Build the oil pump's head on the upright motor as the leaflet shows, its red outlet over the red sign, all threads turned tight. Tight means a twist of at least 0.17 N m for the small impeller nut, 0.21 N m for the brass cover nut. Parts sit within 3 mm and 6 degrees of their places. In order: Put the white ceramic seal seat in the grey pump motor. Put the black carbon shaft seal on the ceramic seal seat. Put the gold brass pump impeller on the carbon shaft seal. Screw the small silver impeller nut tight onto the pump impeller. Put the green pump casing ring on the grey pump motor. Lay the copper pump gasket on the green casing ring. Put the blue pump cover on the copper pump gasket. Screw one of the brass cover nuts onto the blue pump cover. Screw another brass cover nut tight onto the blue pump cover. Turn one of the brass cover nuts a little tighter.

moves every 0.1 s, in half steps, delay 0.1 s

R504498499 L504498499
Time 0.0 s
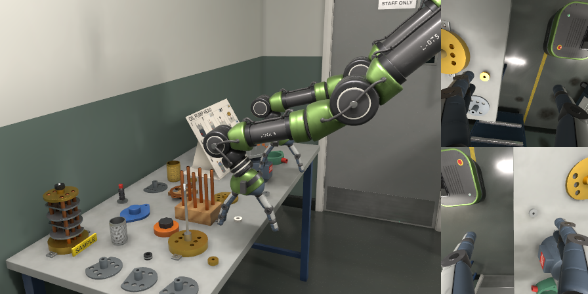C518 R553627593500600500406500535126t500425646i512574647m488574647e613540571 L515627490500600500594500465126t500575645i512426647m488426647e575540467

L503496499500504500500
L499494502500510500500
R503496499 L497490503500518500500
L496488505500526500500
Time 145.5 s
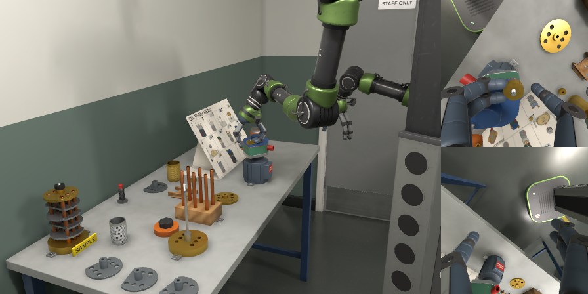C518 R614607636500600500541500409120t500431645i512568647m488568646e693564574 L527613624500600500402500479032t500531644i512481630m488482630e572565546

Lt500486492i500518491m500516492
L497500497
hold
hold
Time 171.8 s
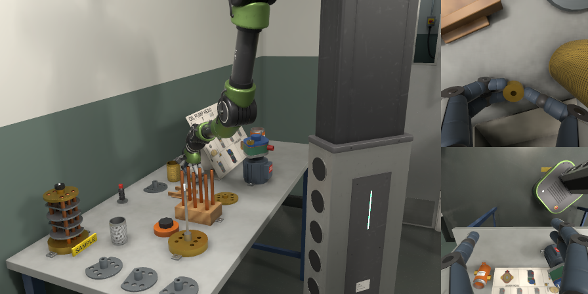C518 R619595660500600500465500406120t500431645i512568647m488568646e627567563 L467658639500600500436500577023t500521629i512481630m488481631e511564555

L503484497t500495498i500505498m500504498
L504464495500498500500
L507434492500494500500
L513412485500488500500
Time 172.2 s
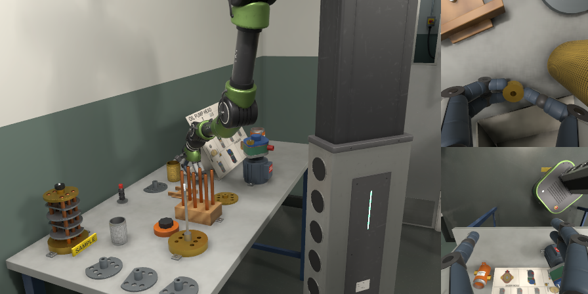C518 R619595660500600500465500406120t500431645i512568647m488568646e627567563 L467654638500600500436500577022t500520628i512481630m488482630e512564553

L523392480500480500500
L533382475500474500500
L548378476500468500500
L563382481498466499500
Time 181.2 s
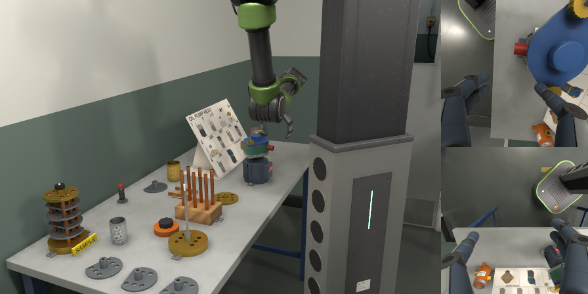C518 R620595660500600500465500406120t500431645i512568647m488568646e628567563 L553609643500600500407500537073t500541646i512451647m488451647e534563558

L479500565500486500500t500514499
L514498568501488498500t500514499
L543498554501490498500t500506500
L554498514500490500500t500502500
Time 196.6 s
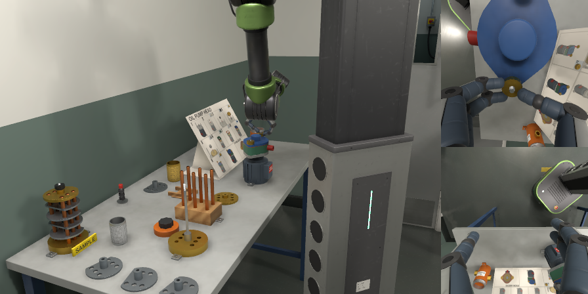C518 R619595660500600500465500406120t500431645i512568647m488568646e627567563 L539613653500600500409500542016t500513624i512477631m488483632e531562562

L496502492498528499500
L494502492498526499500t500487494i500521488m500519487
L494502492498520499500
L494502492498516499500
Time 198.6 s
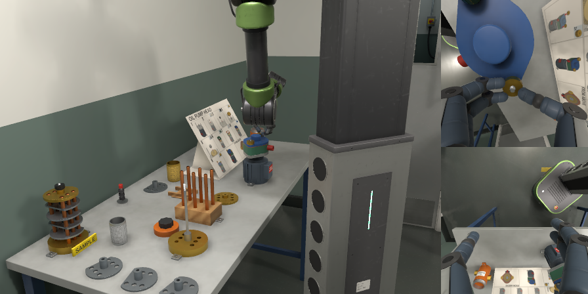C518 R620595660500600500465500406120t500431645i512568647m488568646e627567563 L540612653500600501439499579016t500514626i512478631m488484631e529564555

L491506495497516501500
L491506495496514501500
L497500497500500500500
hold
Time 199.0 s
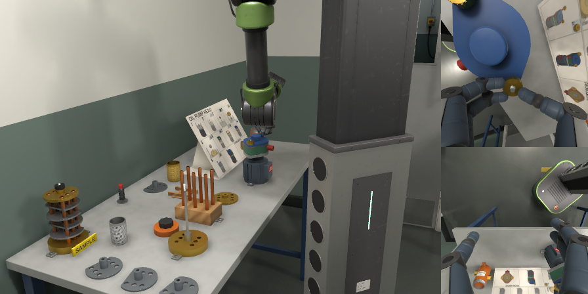C518 R620595660500600500465500406120t500431645i512568647m488568646e627567563 L540612653500600501445499583016t500514626i512478631m488484631e528565554

L496500499
hold
hold
hold
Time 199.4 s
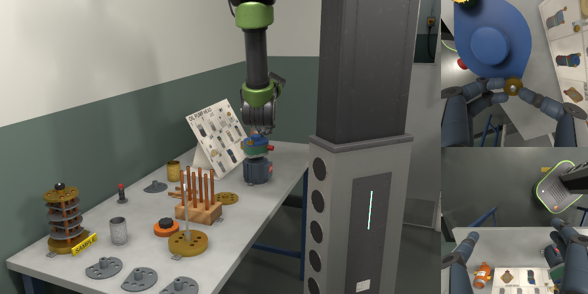C518 R619595660500600500465500406120t500431645i512568647m488568646e627567563 L540612653500600502443498582016t500514627i512479631m488485630e528565554

hold
Lt500487495i500520486
hold
Lt500492497i500514492m500513492
L492504497t500498499i500504498m500503498
L491504495t500501499i500499500m500499500
L489506494t500503500i500497500m500497500
L490502492t500505500i500496500m500496500
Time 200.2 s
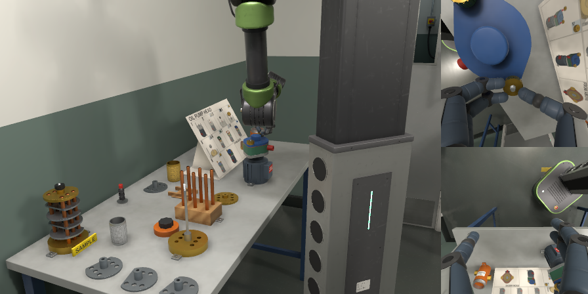C518 R619595660500600500465500406120t500431645i512568647m488568646e627567563 L540612653500600502443498582017t500514627i512478631m488483630e528565554

L492486493t500508501i500495500m500494500
L494468492500496500500t500516502i500490502m500488500
L493460489500486500500t500513502i500494500m500488499
L494466485500476500500t500508502i500498500m500493500
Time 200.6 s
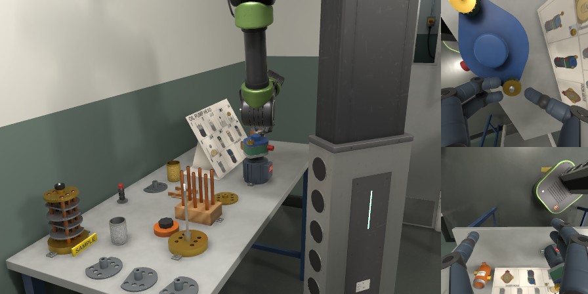C518 R619595660500600500465500406120t500431645i512568647m488568646e627567563 L539609652500600502442498581037t500526628i512470632m488474631e528565554

L494476481498466499500t500502501i500501499m500498500
L492486480498458499500m500501500
L492490480498454499500
L490494480498452499500
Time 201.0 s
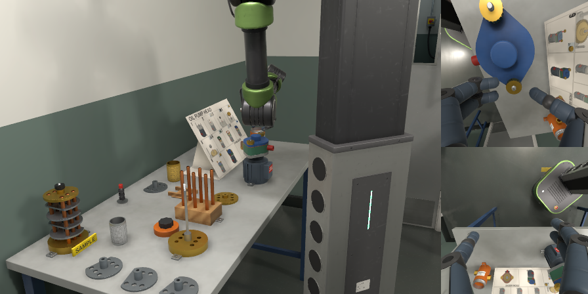C518 R619595660500600500465500406120t500431645i512568647m488568646e627567563 L538605649500600501426499567044t500531630i512470631m488469631e529564554

L490496480498452499500
L490496478498452499500
L490496478498454499500
L487496468498458499500
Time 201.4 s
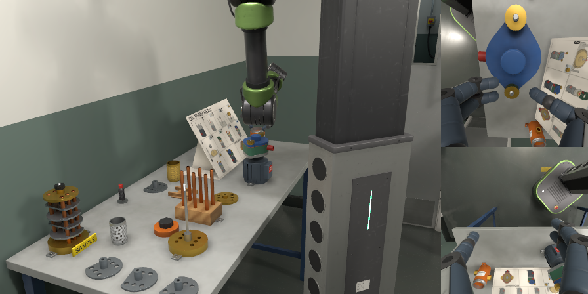C518 R619595660500600500465500406120t500431645i512568647m488568646e627567563 L536605646500600500410500543044t500531630i512470631m488470631e529564556

L474494445500468500500
L463494420500478500500
L457496406
L460498409
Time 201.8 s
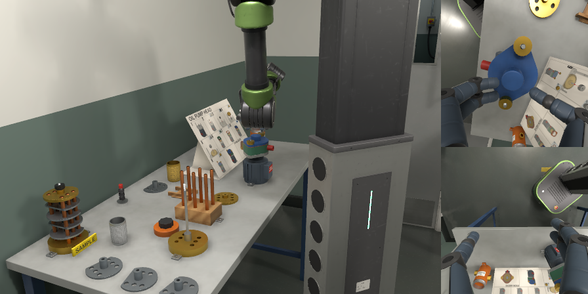C518 R619595660500600500465500406120t500431645i512568647m488568646e627567563 L532604636501600500403501525044t500531630i512470631m488470631e528565551

L467500428
L478500451
L489502475
L497500491
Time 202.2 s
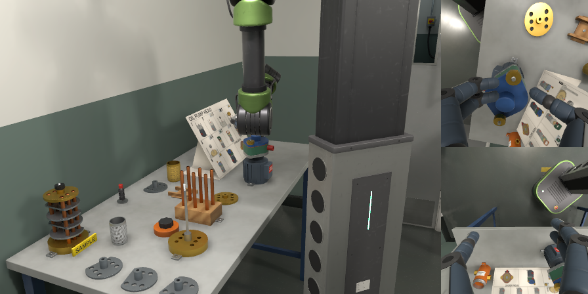C518 R619595660500600500465500406120t500431645i512568647m488568646e627567563 L526604624501600500403501524044t500531630i512470631m488470631e524567539

hold
hold
hold
hold
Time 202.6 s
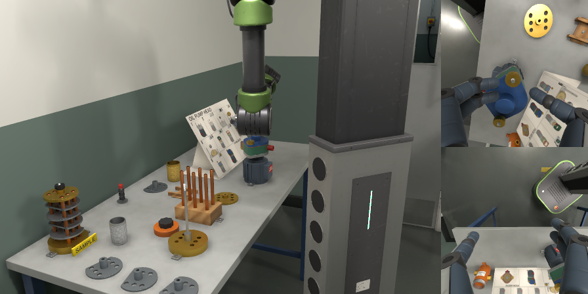C518 R619595660500600500465500406120t500431645i512568647m488568646e627567563 L526604624501600500403501524044t500531630i512470631m488470631e524567538

L501512496
L501526496
L501536496
L501538498
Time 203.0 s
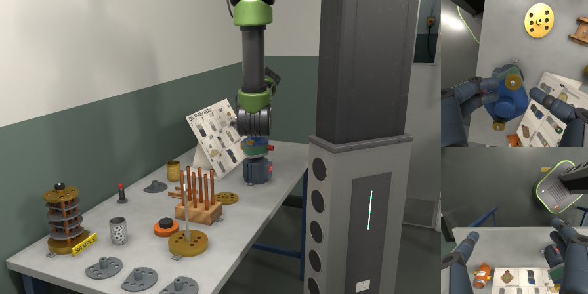C518 R619595660500600500465500406120t500431645i512568647m488568646e627567563 L526607624501600500403501524044t500531630i512470631m488470631e524567537

L501534498
L501526498
hold
hold
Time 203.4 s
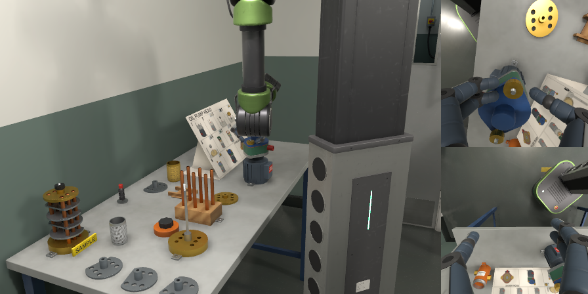C518 R619595660500600500465500406120t500431645i512568647m488568646e627567563 L526613624501600500403501524044t500531630i512470631m488470631e524567536

L499500497
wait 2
L498500499t500495500i500505500m500505500
L497502501
Lt500495500i500505500m500505500
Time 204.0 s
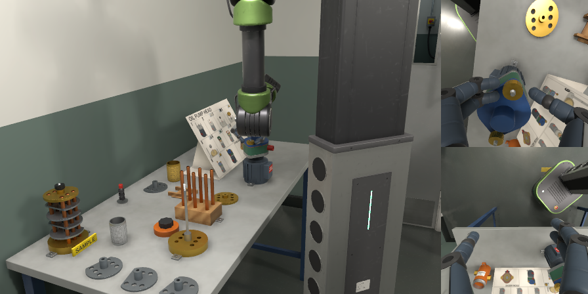C518 R619595660500600500465500406120t500431645i512568647m488568646e627567563 L526613624501600500403501524040t500528630i512472631m488472631e523567536

Lt500495500i500505500m500505500
Lt500495500i500505500m500505500
Lt500495500i500505500m500505500
Lt500495500i500505500m500505500
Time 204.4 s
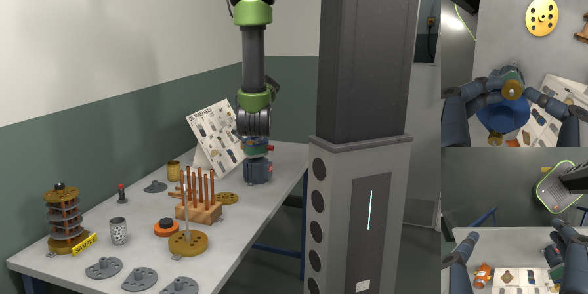C518 R619595660500600500465500406120t500431645i512568647m488568646e627567563 L526613624501600500403501524028t500522629i512477631m488478630e523567536

Lt500495500i500500499m500505500
Lt500495500i500499499m500499500
Lt500492495i500507497m500506497
Lt500486490i500514494m500511494
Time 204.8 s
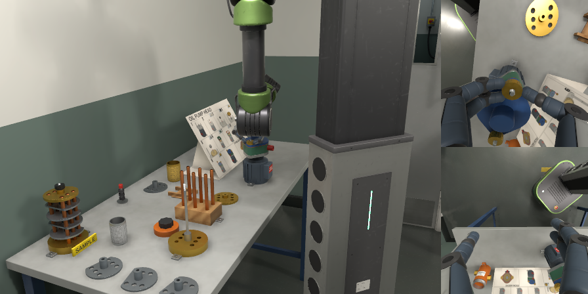C518 R619595660500600500465500406120t500431645i512568647m488568646e627567563 L526613624501600500403501524023t500518630i512478631m488479631e524567536

Lt500485489i500515493m500514493
Li500515493m500514493
L499498497499506502500t500483488i500517492m500516492
L499498497499516502500t500481486i500519491m500518491
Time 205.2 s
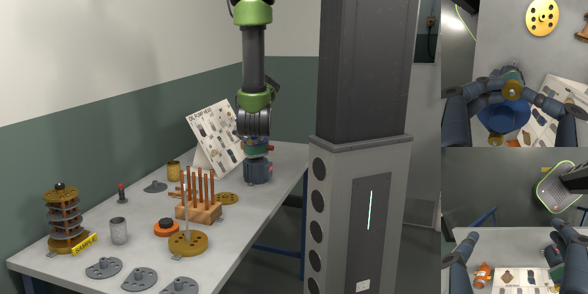C518 R619595660500600500465500406120t500431645i512568647m488568646e627567563 L526613624501600500403501525020t500517628i512479630m488480630e523567536

L499498497499526502500
L499498497502532501500
L497498495502534501500
L497498495502534501500
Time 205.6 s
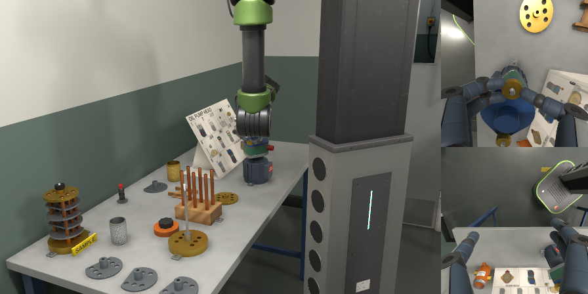C518 R619595660500600500465500406120t500431645i512568647m488568646e627567563 L526613625501600499408501539019t500516627i512479630m488482630e523567535

L497498495501534503500
L496498492501536503500t500483488i500521489m500516490
L496500492500532500500
L496502492500524500500t500487494i500522488
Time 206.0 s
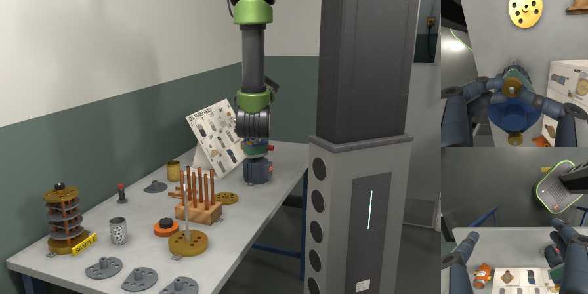C518 R619595660500600500465500406120t500431645i512568647m488568646e627567563 L526613625500600500418500557016t500513624i512478632m488483631e522568531

L494504492500518500500
L494504492500516500500
L494504492498514499500
L494504492498514499500
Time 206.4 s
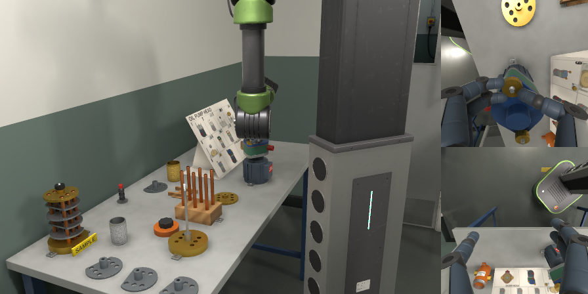C518 R620595660500600500465500406120t500431645i512568647m488568646e627567563 L527613625500600501424500565016t500513624i512478632m488483631e522567529

L494504492498514499500t500488495i500523487m500516489
L494504492498514499500
L494504492498514499500
L494504492498514499500
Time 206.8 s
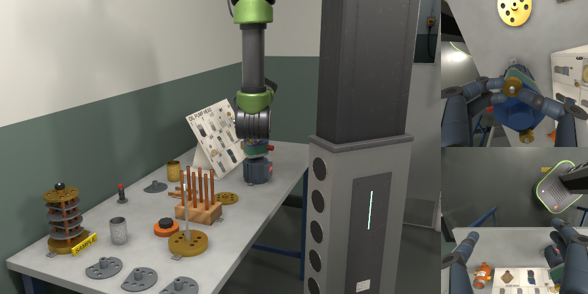C518 R619595660500600500465500406120t500431645i512568647m488568646e627567563 L527613625500600501429500570016t500513625i512478632m488483631e522567528

L492504491498514499500
L492504493498514499500
L492506493496518499500
L492506493496526501500t500488495i500522485m500516488
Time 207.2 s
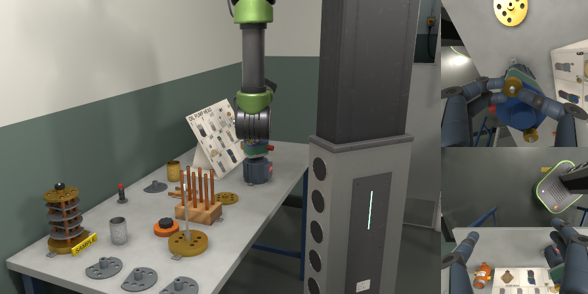C518 R620595660500600500465500406120t500431645i512568647m488568646e627567563 L527613625500600501434499575016t500513625i512478632m488483631e522567527

L492506493497528501500
L492506493498524499500
L492506493498518499500t500489496i500523485
L492506493498516499500
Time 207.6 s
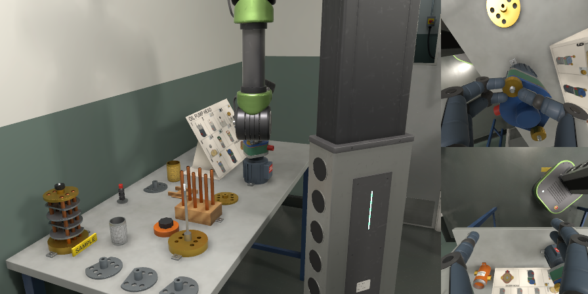C518 R620595660500600500465500406120t500431645i512568647m488568646e627567563 L527613625500600501444499583016t500514625i512478631m488483630e521567526

L492506493498514499500
L491506495498514499500
L491506495496514499500
L491506495496514501500
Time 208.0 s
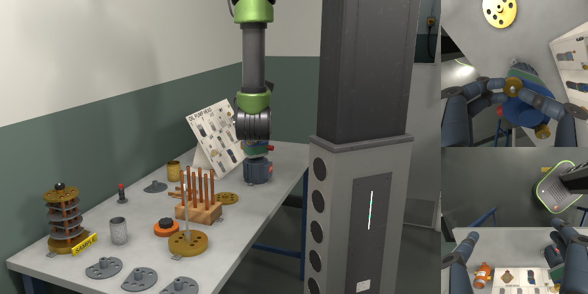C518 R620595660500600500465500406120t500431645i512568647m488568646e627567563 L527612625500600501450499587016t500514626i512479631m488483630e521567524

L491508495497514501500
L491508495497516501500
L491508495498516499500
L496500499500498500500
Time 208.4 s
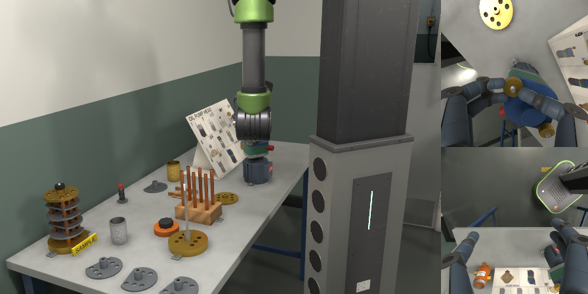C518 R620595660499600500465500406120t500431645i512568647m488568646e627567563 L527612625500600501456499590016t500514626i512479631m488484630e521567524

Lt500488496
hold
hold
hold
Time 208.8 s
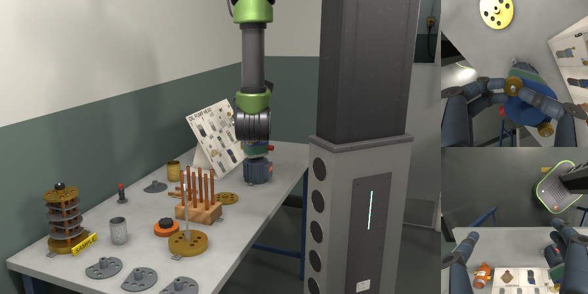C518 R619595660500600500465500406120t500431645i512568647m488568646e627567563 L527612625500600502454499589016t500514627i512479631m488484629e521567524

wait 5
Li500522484
Lt500489495i500521487m500514490
Lt500494498i500511494m500507496
L492502497t500501500i500500501m500499500
L491502497t500502500i500498500m500498500
L489502494t500503500i500497500m500497500
